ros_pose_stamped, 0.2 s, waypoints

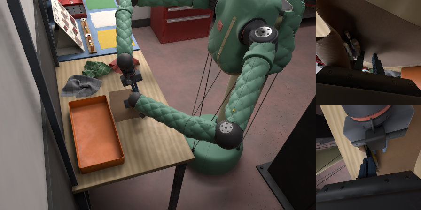R 680 72 941, -25 11 -96, 97 0 -25, 2. L 703 85 868, -7 -67 -74, 99 1 -10, 24. Base. Camera 967 1176 2011, -25 -65 -72, -95 31 5
right_pose: {position: {x: 0.6796, y: 0.0716, z: 0.9409}, orientation: {x: -0.704, y: -0.696, z: 0.051, w: 0.129}}
right_gripper: {position: 0.0021}
left_pose: {position: {x: 0.7035, y: 0.0853, z: 0.8682}, orientation: {x: 0.643, y: 0.674, z: -0.288, w: 0.221}}
left_gripper: {position: 0.0236}
base: {forward: 0.0000, left: 0.0000, turn_left: 0.000}

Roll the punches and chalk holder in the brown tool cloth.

right_pose: {position: {x: 0.6860, y: 0.0712, z: 0.9382}, orientation: {x: -0.706, y: -0.691, z: 0.059, w: 0.146}}
right_gripper: {position: 0.0000}
left_pose: {position: {x: 0.7028, y: 0.0850, z: 0.8665}, orientation: {x: 0.643, y: 0.674, z: -0.289, w: 0.219}}
left_gripper: {position: 0.0243}
